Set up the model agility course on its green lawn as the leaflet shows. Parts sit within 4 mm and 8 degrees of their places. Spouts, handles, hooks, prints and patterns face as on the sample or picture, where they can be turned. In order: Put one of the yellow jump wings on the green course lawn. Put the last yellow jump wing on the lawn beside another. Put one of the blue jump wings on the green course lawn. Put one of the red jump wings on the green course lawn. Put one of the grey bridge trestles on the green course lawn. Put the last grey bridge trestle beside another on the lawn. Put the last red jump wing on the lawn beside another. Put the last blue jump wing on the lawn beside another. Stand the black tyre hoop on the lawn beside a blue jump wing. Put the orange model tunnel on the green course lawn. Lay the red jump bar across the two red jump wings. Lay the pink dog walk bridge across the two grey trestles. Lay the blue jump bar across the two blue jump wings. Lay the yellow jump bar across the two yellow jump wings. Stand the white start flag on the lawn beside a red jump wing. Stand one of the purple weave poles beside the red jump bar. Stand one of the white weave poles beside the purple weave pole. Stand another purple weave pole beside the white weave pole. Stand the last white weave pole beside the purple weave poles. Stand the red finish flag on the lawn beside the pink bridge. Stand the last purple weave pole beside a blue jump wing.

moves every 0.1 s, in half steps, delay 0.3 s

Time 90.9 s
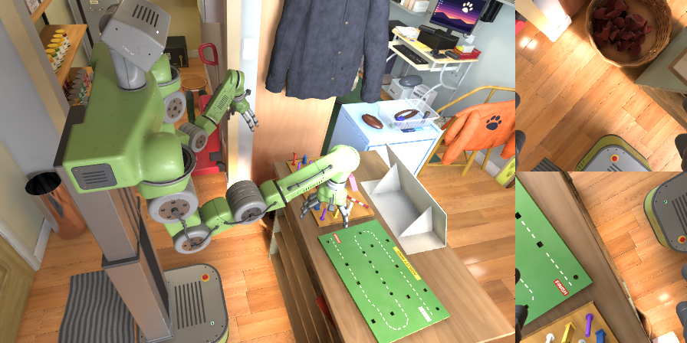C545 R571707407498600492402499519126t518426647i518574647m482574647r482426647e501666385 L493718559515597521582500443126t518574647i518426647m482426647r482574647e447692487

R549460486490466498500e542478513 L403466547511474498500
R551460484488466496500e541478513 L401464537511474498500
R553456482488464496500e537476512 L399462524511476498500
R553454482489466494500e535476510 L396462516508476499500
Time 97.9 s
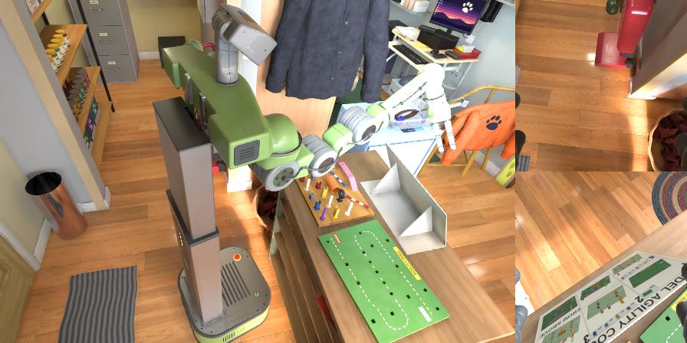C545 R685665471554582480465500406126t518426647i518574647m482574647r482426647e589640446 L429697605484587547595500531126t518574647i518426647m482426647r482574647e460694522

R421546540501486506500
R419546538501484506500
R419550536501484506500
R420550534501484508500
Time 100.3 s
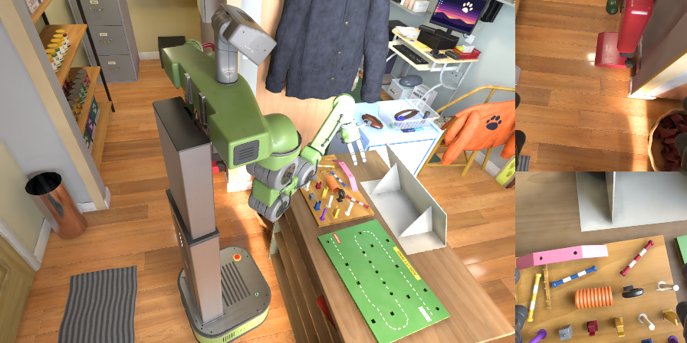C545 R616707496542591506514500401126t518426647i518574647m482574647r482426647e547687440 L429697605484587547595500531126t518574647i518426647m482426647r482574647e460694522

hold
hold
R497502495t500505500i500495500m500495500r500505500
R495506495t500511500i500489500m500489500r500511500
R495508495t500511500i500489500m500489500r500511500
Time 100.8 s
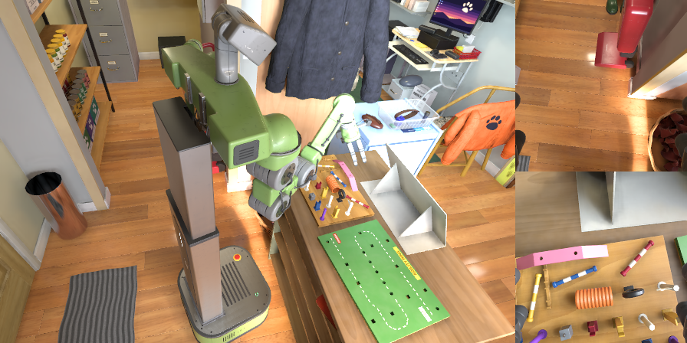C545 R616707497542591506514500401126t518426647i518574647m482574647r482426647e547687440 L429697605484587547595500531126t518574647i518426647m482426647r482574647e460694522

R495506495t500509499i500489499m500489499r500511499
R495508495500498500500t500506500i500489500m500489500r500511500
R495508495t500505500i500489500m500489500r500511500
R497508493t500506500i500488500m500488500r500512500
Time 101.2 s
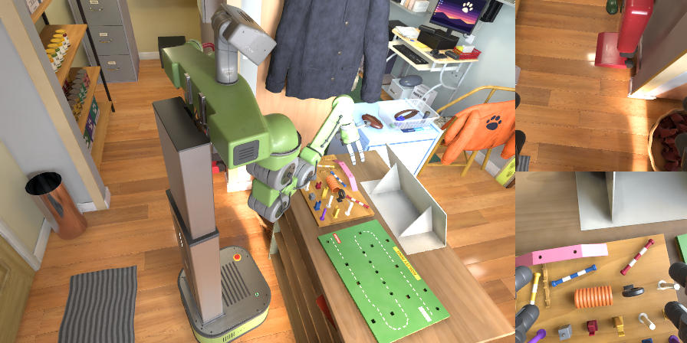C545 R615708496542591506514500401109t518438647i518562647m482562647r482438647e547688439 L429697605484587547595500531126t518574647i518426647m482426647r482574647e460694522

R497506495t500507500i500489500m500489500r500511500
R495508495t500508500i500489500m500489500r500511500
R495508495t500508500i500488500m500488500r500512500
R495508493500498500500t500509500i500488500m500488500r500512500
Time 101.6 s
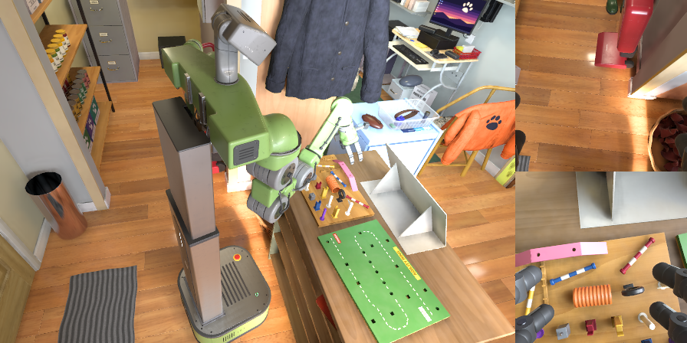C545 R615710496542591506515500401086t518446647i518548647m482548647r482452647e546689438 L429697605484587547595500531126t518574647i518426647m482426647r482574647e461694522

R495506493t500509500i500488500m500488500r500512500
R495508493t500509500i500488500m500488500r500512500
R493510495t500511500i500488500m500487500r500513500
R493514495500498500500t500512500i500493500m500493500r500507500
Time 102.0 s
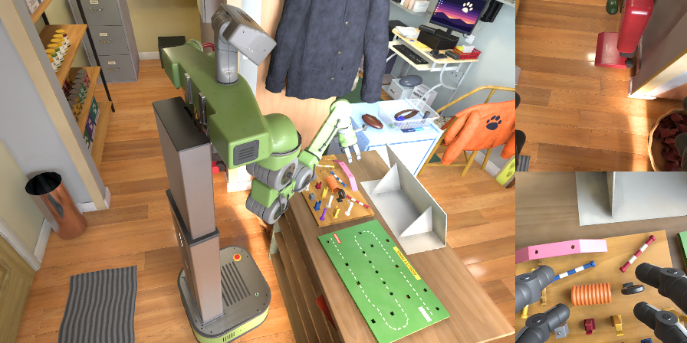C545 R614712495542591506516500401062t518456647i518534647m482534647r482466647e545690437 L429697605484587547595500531126t518574647i518426647m482426647r482574647e461694522

R493514493t500512500i500494500m500494500r500506500
R493514493t500512500i500496500m500496500r500504500
R491514492t500503499i500493498m500493498r500507498
R491514492500498500500t500511496i500481493m500481493r500519493
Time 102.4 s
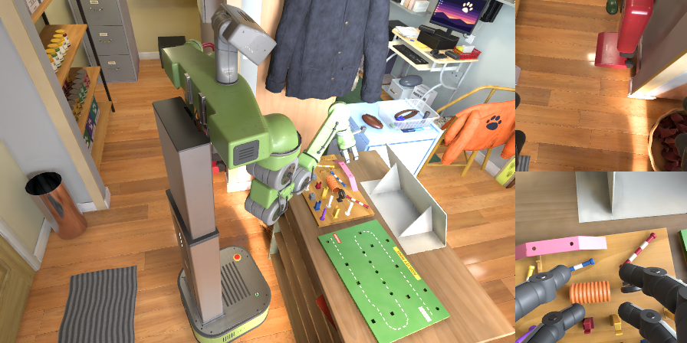C545 R613715495542591507517500401036t518470647i518522647m482522647r482478647e544692436 L429697605484587547595500531126t518574647i518426647m482426647r482574647e461694522

R491514492t500504500i500500501m500501500r500499500
R493514493500498500500t500508498i500493497m500493497r500507497
R493514493t500499502i500509503m500509503r500491503
R493514493
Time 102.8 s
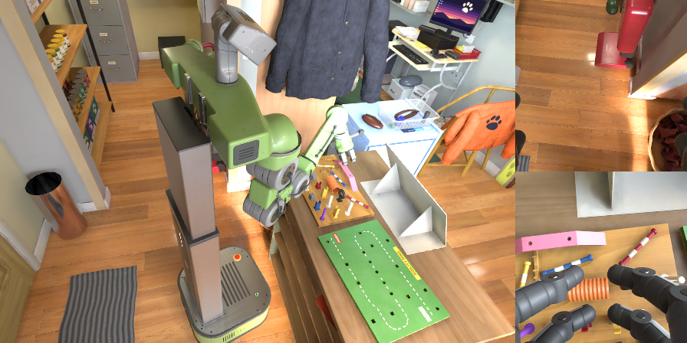C545 R611718494542591507517500402012t518482645i518510643m482509643r482491643e543695435 L429697605484587547595500531126t518574647i518426647m482426647r482574647e461694522

R493514493502498500500t500497502
R491514492
R491514492500498500500
R491514492
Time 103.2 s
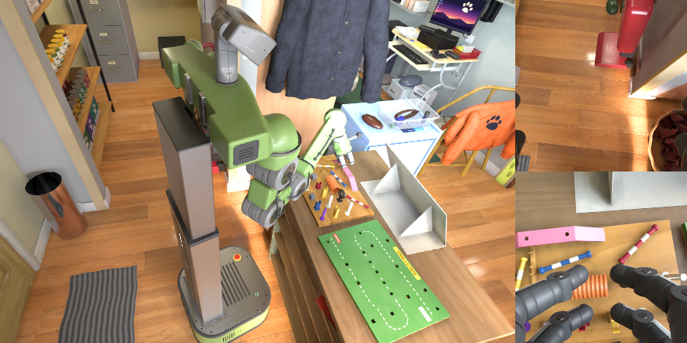C545 R610721493542591507518500402018t518482646i518516646m482516646r482484646e541697433 L429697605484587547595500531126t518574647i518426647m482426647r482574647e460694522

R493514493
R493514493500498500500
R493514493
R491516492
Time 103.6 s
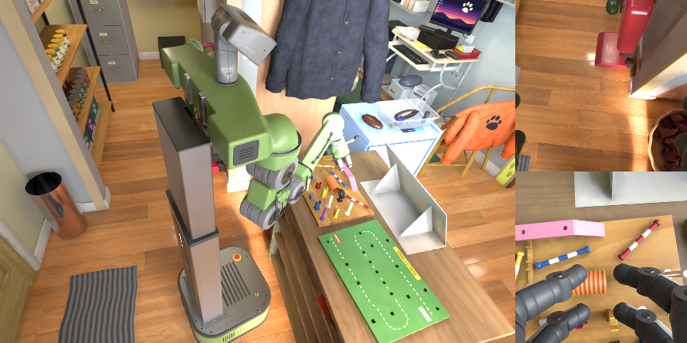C545 R608724492541591508519500402020t518482647i518518647m482518646r482482646e539699431 L429697605484587547595500531126t518574647i518426647m482426647r482574647e460694522

R491514492500498500500
R493514493
R493514493
R493514495
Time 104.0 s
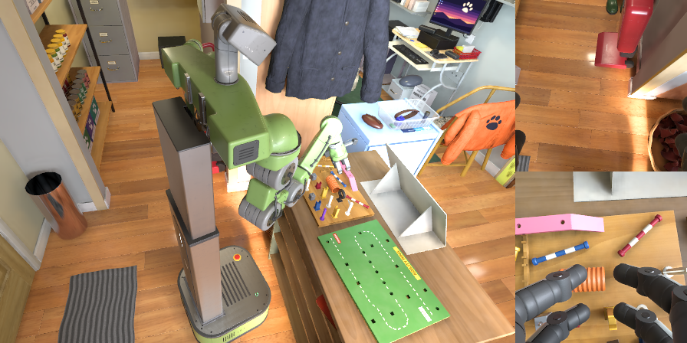C545 R607728491541591508520500402020t518482647i518518647m482518646r482482646e538701429 L429697605484587547595500531126t518574647i518426647m482426647r482574647e460694522

R491514494500498500500
R491514492
R489520490502498500500
R478548484502496500500
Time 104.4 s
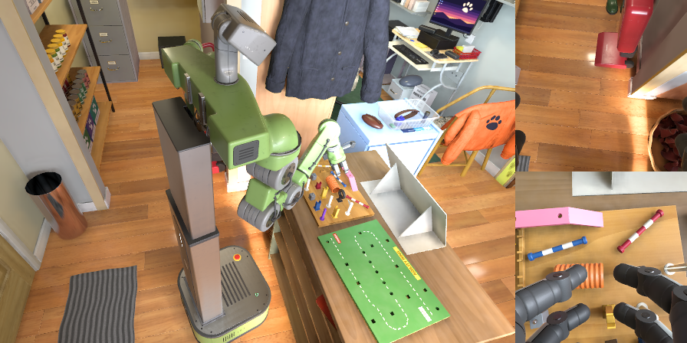C545 R605731490541591509521500402020t518482647i518518647m482518646r482482646e537703428 L429697605484587547595500531126t518574647i518426647m482426647r482574647e460694522

R467576477500492500500
R473576479
R484560487
R493534495
